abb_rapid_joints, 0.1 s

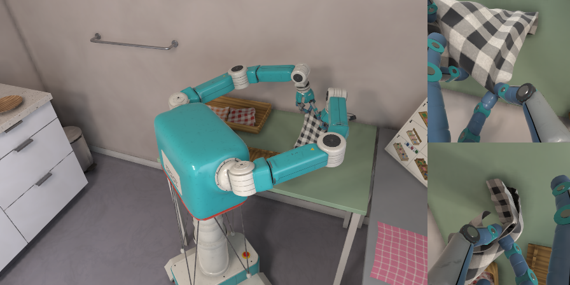R joints 93 38 -68 67 95 -79 -123, 603 -94 181, 18 27 -95, -98 16 -14, 0, tips 0 -4 122, 76 0 122, 0 6 121, -75 0 122. L joints 101 23 -65 60 83 -91 57, 584 20 215, 24 -6 -97, -97 0 -24, 0, tips 0 2 121, 76 0 121, 0 -10 121, -75 0 122. Torso joints 373. Base. Camera -340 -948 1095, 31 72 -62, 88 -46 -9
T_ROB_R: MoveAbsJ [93.1,37.5,-67.7,67.4,95.1,-79.2,-122.9], vmax, fine, tool0;
T_ROB_R: g_MoveTo 0.0;
T_ROB_R: Set_thumb [0.0,-3.8,122.0];
T_ROB_R: Set_index [75.6,0.0,121.8];
T_ROB_R: Set_middle [0.0,6.3,120.6];
T_ROB_R: Set_ring [-75.3,0.0,122.2];
T_ROB_L: MoveAbsJ [100.7,22.8,-65.1,60.3,83.3,-91.2,57.1], vmax, fine, tool0;
T_ROB_L: g_MoveTo 0.0;
T_ROB_L: Set_thumb [0.0,1.8,121.5];
T_ROB_L: Set_index [75.5,0.0,121.4];
T_ROB_L: Set_middle [0.0,-10.3,121.2];
T_ROB_L: Set_ring [-75.2,0.0,121.8];
Set_torso [372.6];
Set_base [0.0,0.0,0.0];

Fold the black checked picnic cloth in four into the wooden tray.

T_ROB_R: MoveAbsJ [95.5,36.9,-68.8,64.4,96.4,-77.5,-127.2], vmax, fine, tool0;
T_ROB_R: Set_thumb [0.0,12.2,110.6];
T_ROB_R: Set_index [75.0,0.0,121.4];
T_ROB_R: Set_middle [0.0,-13.7,106.6];
T_ROB_R: Set_ring [-75.2,0.0,122.3];
T_ROB_L: MoveAbsJ [103.1,23.4,-66.2,59.6,83.0,-91.4,59.5], vmax, fine, tool0;
T_ROB_L: Set_thumb [0.0,-15.7,107.9];
T_ROB_L: Set_middle [0.0,16.9,101.6];
T_ROB_L: Set_ring [-76.2,0.0,121.6];
Set_torso [371.5];
Set_base [-0.2,0.0,0.0];
